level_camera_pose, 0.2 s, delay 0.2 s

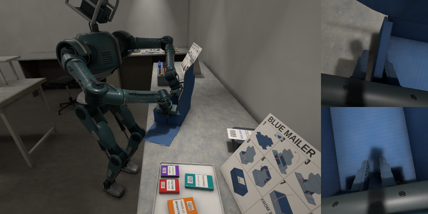R 37 531 846, 18 87 46, 94 -1 -34, 20. L 131 528 1018, 39 92 -7, -39 9 -92, 23. Base. Camera 551, -2 47 88, 100 4 0
R509633461518587546594499466020 L533632504539592493461509408023 B500500500

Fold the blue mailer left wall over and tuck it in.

R509636462517586548594500466020 L535636505547588498463518409033
